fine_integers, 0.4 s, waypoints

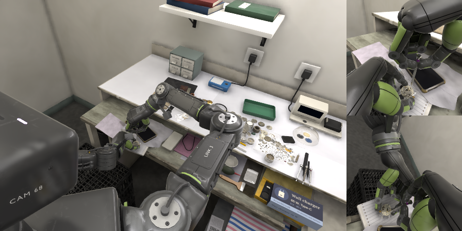R 507 -212 890, 3 11 -99, -6 99 11, 0, tips 17 37 106, 20 52 108, 7 45 63, -11 43 56, -22 42 51. L 498 -205 835, 26 -65 -72, -96 -27 -10, 13, tips 16 -26 125, 16 -65 125, 7 -43 71, -9 -40 63, -21 -39 57. Camera -110 -171 1544, 71 -23 -67, -25 -97 7
50678,-21230,89048,-910,31061,1726,0,1714,3729,10552,1977,5212,10763,656,4463,6286,-1054,4306,5580,-2215,4227,5065,49816,-20477,83512,20490,-16090,9174,1315,1564,-2590,12458,1561,-6479,12546,655,-4331,7117,-942,-4046,6321,-2085,-3903,5711

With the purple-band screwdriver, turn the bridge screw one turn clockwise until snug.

50680,-21248,89027,354,31065,1729,5,1823,4159,10358,1998,4756,10591,655,4469,6284,-1075,4333,5572,-2175,4226,5056,49837,-20487,83486,20495,-16094,9180,0,1541,-2931,12417,1514,-6203,12545,647,-4325,7160,-950,-4055,6356,-2059,-3903,5757
